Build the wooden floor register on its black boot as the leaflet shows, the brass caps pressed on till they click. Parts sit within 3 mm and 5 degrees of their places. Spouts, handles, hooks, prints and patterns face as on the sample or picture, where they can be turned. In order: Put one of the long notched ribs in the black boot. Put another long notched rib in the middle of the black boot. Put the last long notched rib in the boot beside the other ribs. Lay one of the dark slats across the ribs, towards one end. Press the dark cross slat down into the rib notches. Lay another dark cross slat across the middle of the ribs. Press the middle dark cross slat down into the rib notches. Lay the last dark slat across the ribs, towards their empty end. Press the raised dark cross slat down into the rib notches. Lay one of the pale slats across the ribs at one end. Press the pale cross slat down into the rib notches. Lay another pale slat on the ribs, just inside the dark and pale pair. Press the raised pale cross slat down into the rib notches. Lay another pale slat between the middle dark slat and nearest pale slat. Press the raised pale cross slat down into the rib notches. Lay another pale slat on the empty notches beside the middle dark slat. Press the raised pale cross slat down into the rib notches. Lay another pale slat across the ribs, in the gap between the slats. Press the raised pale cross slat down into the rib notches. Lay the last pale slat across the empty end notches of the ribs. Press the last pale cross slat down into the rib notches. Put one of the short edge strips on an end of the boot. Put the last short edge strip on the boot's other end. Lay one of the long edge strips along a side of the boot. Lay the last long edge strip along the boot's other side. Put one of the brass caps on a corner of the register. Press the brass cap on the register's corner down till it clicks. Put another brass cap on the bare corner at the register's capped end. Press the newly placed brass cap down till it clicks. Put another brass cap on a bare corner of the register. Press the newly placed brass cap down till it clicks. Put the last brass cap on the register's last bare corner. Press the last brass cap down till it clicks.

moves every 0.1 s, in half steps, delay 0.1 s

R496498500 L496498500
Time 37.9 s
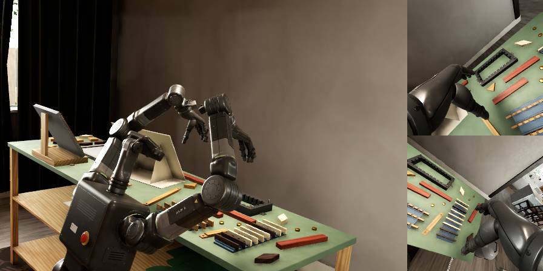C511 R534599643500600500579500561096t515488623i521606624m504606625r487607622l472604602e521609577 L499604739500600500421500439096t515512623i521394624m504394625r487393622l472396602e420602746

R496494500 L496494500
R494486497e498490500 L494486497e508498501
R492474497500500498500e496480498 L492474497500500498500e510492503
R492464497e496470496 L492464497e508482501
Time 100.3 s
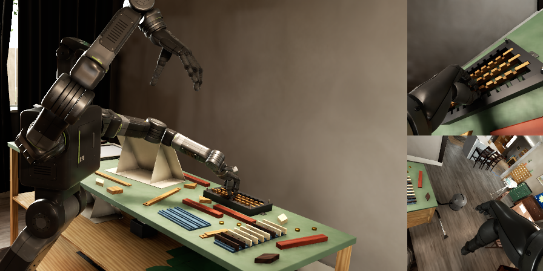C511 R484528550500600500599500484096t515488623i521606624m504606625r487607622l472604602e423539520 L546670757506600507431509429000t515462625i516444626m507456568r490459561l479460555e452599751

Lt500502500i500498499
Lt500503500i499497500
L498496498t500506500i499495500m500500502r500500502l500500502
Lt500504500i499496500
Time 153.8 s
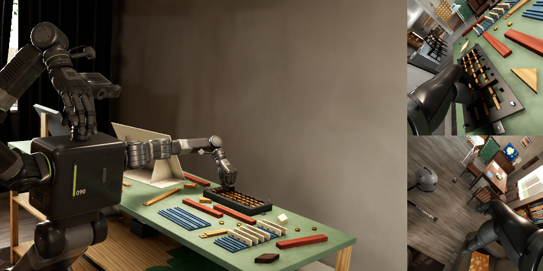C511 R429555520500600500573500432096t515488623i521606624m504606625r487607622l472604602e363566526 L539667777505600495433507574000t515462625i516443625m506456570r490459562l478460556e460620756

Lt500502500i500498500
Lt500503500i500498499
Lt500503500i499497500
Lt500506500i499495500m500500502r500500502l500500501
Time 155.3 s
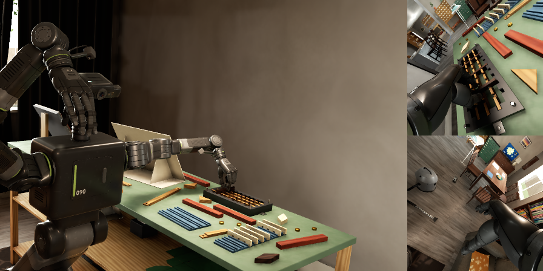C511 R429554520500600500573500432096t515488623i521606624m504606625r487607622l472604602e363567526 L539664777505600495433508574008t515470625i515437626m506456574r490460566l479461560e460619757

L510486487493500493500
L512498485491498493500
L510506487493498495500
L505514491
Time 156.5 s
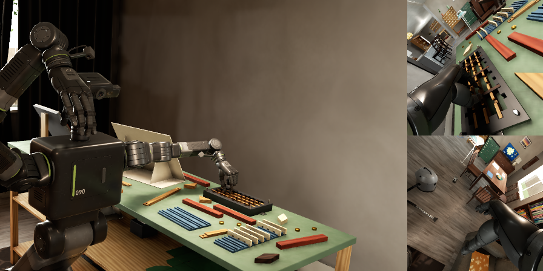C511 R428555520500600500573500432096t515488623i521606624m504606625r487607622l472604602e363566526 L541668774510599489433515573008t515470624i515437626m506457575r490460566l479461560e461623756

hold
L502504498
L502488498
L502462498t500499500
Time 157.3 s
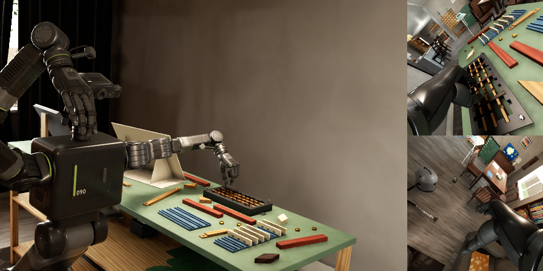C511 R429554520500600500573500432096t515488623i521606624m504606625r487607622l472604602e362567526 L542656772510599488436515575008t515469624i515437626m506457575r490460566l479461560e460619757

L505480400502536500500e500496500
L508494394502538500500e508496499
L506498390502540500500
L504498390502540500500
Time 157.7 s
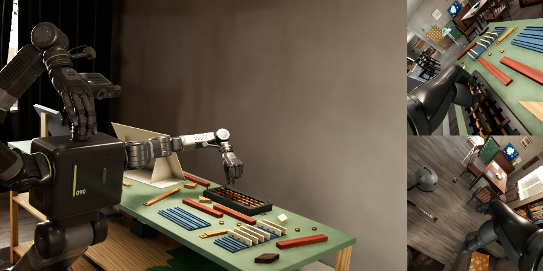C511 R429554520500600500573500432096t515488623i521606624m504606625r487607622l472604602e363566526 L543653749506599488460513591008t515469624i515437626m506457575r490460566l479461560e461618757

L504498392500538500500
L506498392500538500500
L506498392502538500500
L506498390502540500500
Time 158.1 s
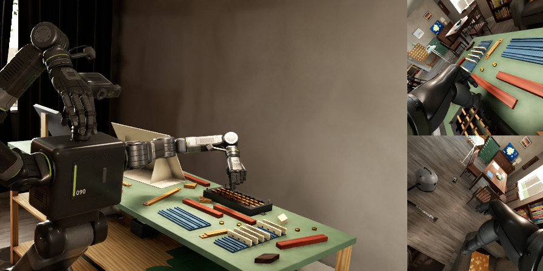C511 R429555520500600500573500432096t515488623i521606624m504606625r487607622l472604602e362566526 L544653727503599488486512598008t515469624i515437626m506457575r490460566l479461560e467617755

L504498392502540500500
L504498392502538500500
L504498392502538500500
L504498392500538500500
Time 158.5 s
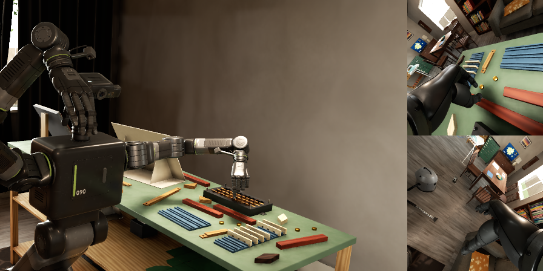C511 R429555520500600500573500432096t515488623i521606624m504606625r487607622l472604602e362566526 L545653706500599490513510599008t515469624i515437626m506457575r490460566l479461560e478615751

L504498392500538500500
L506496392502538498500
L506498392502538498500
L504498392502538500500
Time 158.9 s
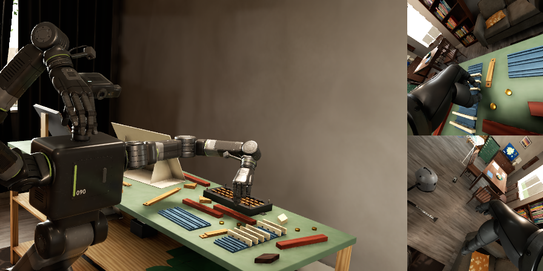C511 R429555520500600500573500432096t515488623i521606624m504606625r487607622l472604602e362566526 L546653684497600491540509591008t515469624i515437626m506457575r490460566l479461560e492612742

L504498394502538500500
L504498392502538500500
L504500394502538500500
L502514408502534500500
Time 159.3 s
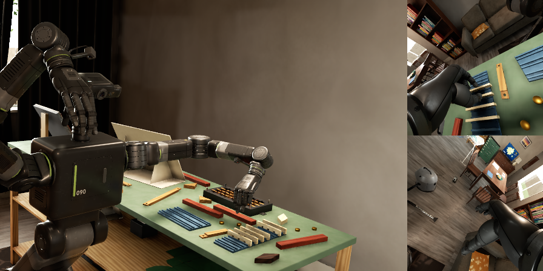C511 R429555520500600500573500432096t515488623i521606624m504606625r487607622l472604602e363566526 L547653662495600494563508578008t515469624i515437626m506457575r490460566l479461560e507608727

L500532430500526498500
L499542458500514498500e524500463
L498536482e512498481
L500522498
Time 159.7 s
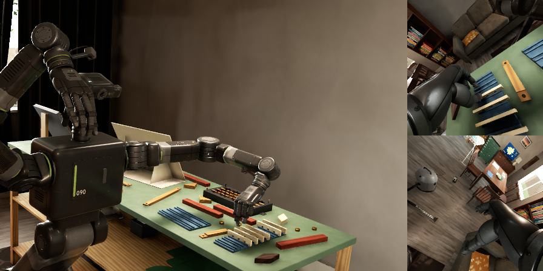C511 R429555519500600500573500432096t515488623i521606624m504606625r487607622l472604602e362566526 L547660652494600496572507569008t515469624i515437626m506457575r490460566l479461560e513608718

L498512502
L498504500500500500500
hold
L498498500
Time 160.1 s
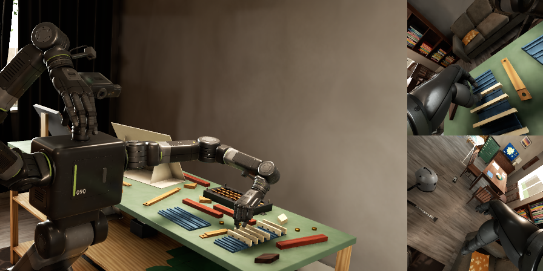C511 R429555520500600500573500432096t515488623i521606624m504606625r487607622l472604602e362566526 L547662652494600495572507569008t515469624i515437626m506457575r490460566l479461560e513608718

hold
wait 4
L498498502
L496498502
hold
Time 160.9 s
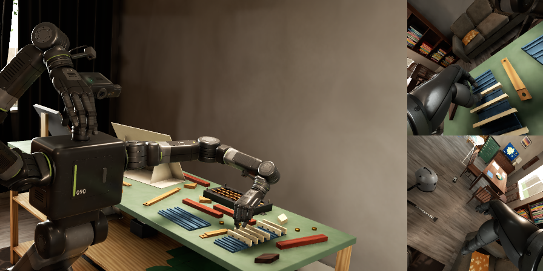C511 R429555520500600500573500432096t515488623i521606624m504606625r487607622l472604602e362566526 L547662652494600495572507569008t515469624i515437626m506457575r490460566l479461560e513608718

hold
hold
L498510498
L498522498498498500500
L496530498
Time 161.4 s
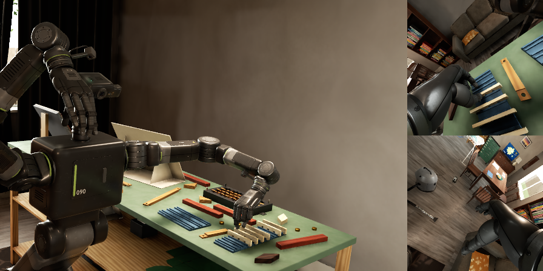C511 R429555520500600500573500432096t515488623i521606624m504606625r487607622l472604602e362566526 L547663652494600495572507569008t515469624i515437626m506457575r490460566l479461560e513608718

L496530500
L496528500
L498522500500498500500
L498512500
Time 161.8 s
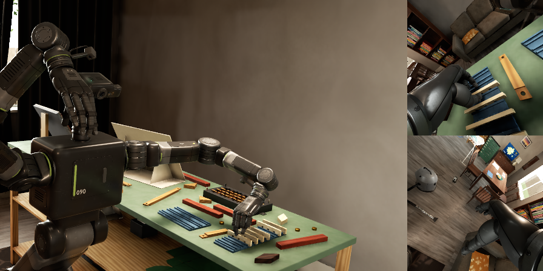C511 R429555520500600500573500432096t515488623i521606624m504606625r487607622l472604602e362566526 L546670652494600495571508570008t515469624i515437626m506457575r490460566l479461560e513610718

hold
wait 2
Lt501495500i501506500
hold
Lt500495500i501506500
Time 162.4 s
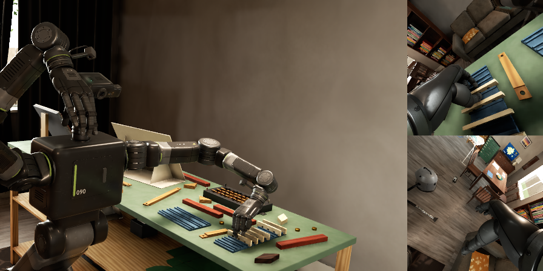C511 R429555520500600500573500432096t515488623i521606624m504606625r487607622l472604602e362566526 L546672652494600494571508570004t515467624i516439626m506457575r490460566l479461560e513610718

Lt500495500i501506500
Lt500495500i501506500
Lt500497500
Lt500497499i500504498m500500499r500500499l500500499
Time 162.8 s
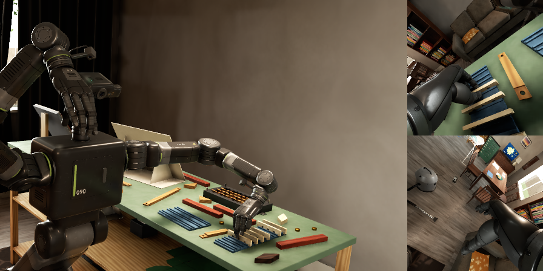C511 R429555520500600500573500432096t515488623i521606624m504606625r487607622l472604602e362566526 L546671652494600494571508570000t515463625i516444627m506457575r490460566l479461560e513610718

Li500504498m500500497r500500498l500500498
Li500503498r500500497
Li500501499m500500497l500499498
hold
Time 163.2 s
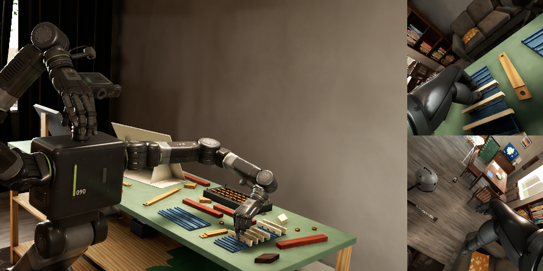C511 R429555520500600500573500432096t515488623i521606624m504606625r487607622l472604602e362566526 L546671652494600494571508570000t515465625i516447626m506457572r490460563l479461557e513610718

hold
L500488500
L500474500
L500462500
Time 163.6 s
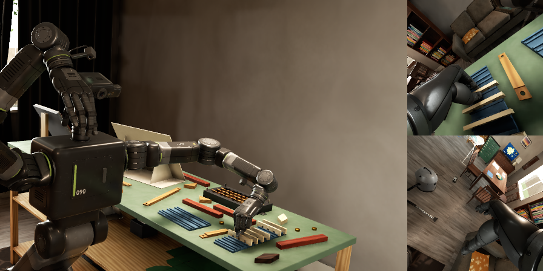C511 R429555520500600500573500432096t515488623i521606624m504606625r487607622l472604602e362566526 L547669652494600494571508570000t515465625i516447626m506457571r490460563l478460557e513610718

L498454500
L496440500
L495426506500498500500
L494426534500488500500
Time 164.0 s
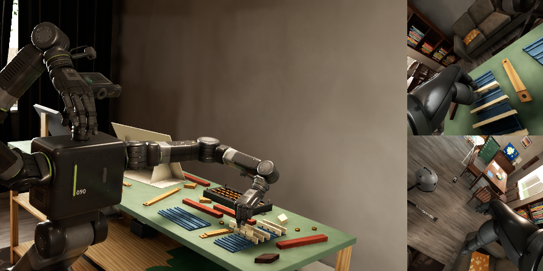C511 R429555520500600500573500432096t515488623i521606624m504606625r487607622l472604602e362566526 L547660652495600494571508570000t515465625i516447626m506457571r490460563l478460557e512609719

L493438564500478500500
L490462591500468500500
L488484603500464500500
L488496609500464500500
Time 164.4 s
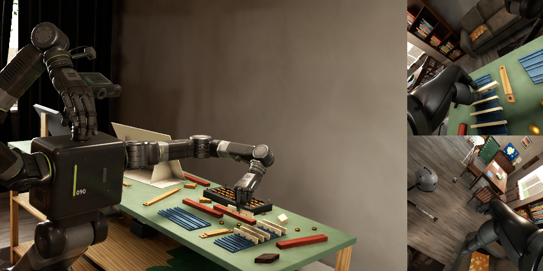C511 R429555520500600500573500432096t515488623i521606624m504606625r487607622l472604602e362566526 L545650666496600493558508581000t515465625i516447626m506457571r490460563l478460557e505608729

Re500502500 L488498609502464500500e426526568
L488498605502462500500
L488498603500462500500
L488498605500462502500
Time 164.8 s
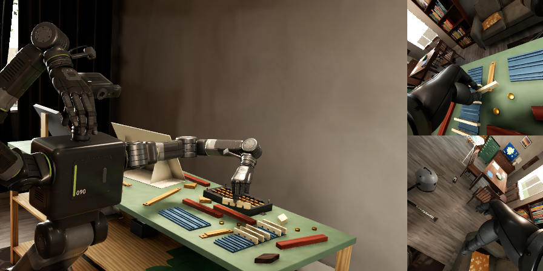C511 R429555520500600500573500432096t515488623i521606624m504606625r487607622l472604602e362566526 L543650688498600493534508594000t515465625i516447626m506457571r490460563l478460557e490613743

L488498603502464500500
L490498604502464500500
L490498606502464500500
L490498606500462500500e445514522
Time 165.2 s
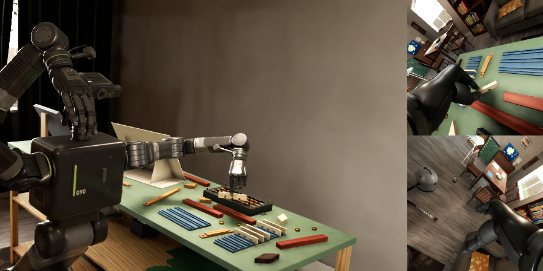C511 R429555520500600500573500432096t515488623i521606624m504606625r487607622l472604602e362566526 L541650713499600492506508600000t515465625i516447626m506457571r490460563l478460557e473617753

L490498606500462500500e448516518
L490498606500462500500
L490498604502464500500
L490500604502464500500
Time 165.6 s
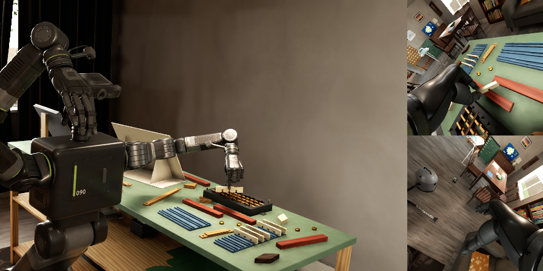C511 R429554520500600500573500432096t515488623i521606624m504606625r487607622l472604602e363567526 L539650735502600492479508597000t515465625i516447626m506457571r490460563l478460557e463619756

L490498604502462500500
L490498604502462500500
L490498604502464500500
L490498604502464500500
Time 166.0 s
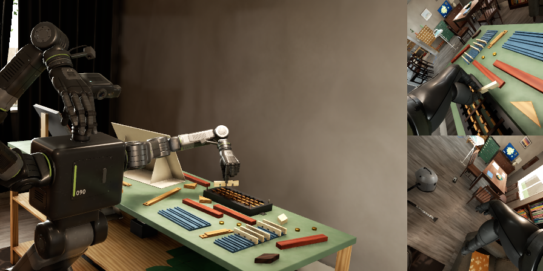C511 R429554520500600500573500432096t515488623i521606624m504606625r487607622l472604602e363567526 L537650757503600493454508588000t515465625i516447626m506457571r490460563l478460557e458618757

L490500604502462500500
L491508596502464500500
L492522588502468500500
L496540556500480500500
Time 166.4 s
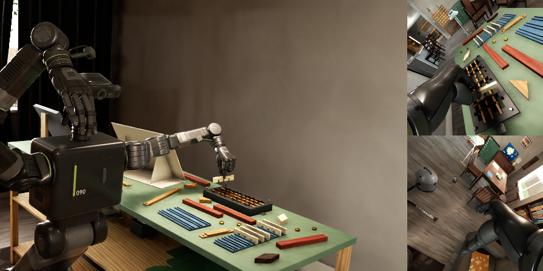C511 R429554520500600500573500432096t515488623i521606624m504606625r487607622l472604602e363567526 L535651776504600494435507576000t515465625i516447626m506457571r490460563l478460557e457617757

L499554526500490500500
L501548506
L500530500
L500514496
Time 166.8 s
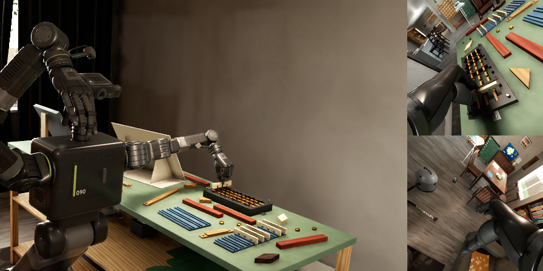C511 R429555520500600500573500432096t515488623i521606624m504606625r487607622l472604602e363567526 L535661782505600494430508571000t515465625i516447626m506457571r490460563l478460557e459620757

L498506496
L500502496
L500500498
hold
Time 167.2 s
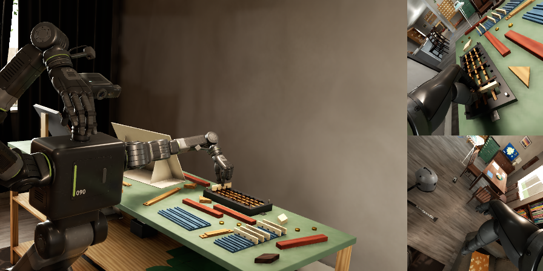C511 R429555520500600500573500432096t515488623i521606624m504606625r487607622l472604602e363567526 L535663782505600494430508571000t515465625i516447626m506457571r490460563l478460557e459621757

hold
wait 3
L501496494
hold
hold
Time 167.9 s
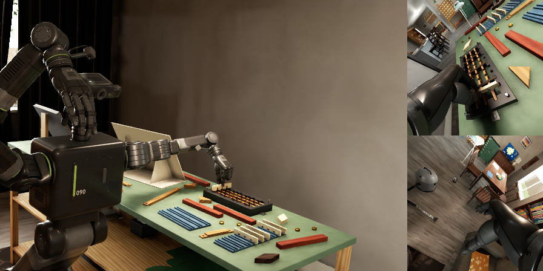C511 R429555520500600500573500432096t515488623i521606624m504606625r487607622l472604602e363567526 L535663781505600494430508571000t515465625i516447626m506457571r490460563l478460557e459621757

hold
L500498496502498498500
L500498496504496498500
hold
L498496496502498498500
